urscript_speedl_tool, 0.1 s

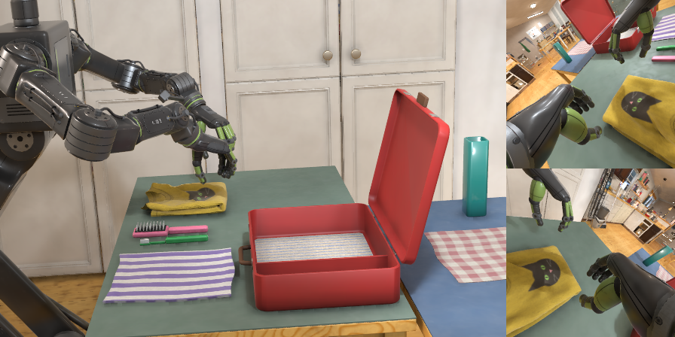R -130 563 1918, 2 98 20, 80 -14 59, 40, tips 15 19 124, 21 74 125, 4 74 125, -13 75 122, -28 77 109. L -136 561 2119, 4 98 -19, -84 14 53, 40, tips 15 -19 124, 21 -74 126, 4 -74 125, -12 -75 121, -28 -77 109. Base. Camera 672, -1 28 96, 100 5 0

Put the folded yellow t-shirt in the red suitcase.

speedl(in_tool([0.009, 0.023, 0.031, 0.10, 0.04, 0.16]), a=5) # right
rq_move(149) # right
set_thumb([0.000, 0.016, 0.000]) # right
set_index([0.000, 0.000, 0.000]) # right
set_middle([0.000, 0.000, 0.000]) # right
set_ring([0.000, -0.010, 0.000]) # right
set_little([0.000, -0.011, 0.000]) # right
speedl(in_tool([0.013, -0.024, 0.031, -0.08, 0.07, -0.16]), a=5) # left
rq_move(151) # left
set_thumb([-0.001, -0.026, 0.000]) # left
set_index([0.000, 0.010, 0.000]) # left
set_middle([0.000, 0.000, 0.000]) # left
set_ring([0.000, 0.010, 0.000]) # left
set_little([0.000, 0.011, 0.000]) # left
set_base([0.000, 0.000, 0.00])
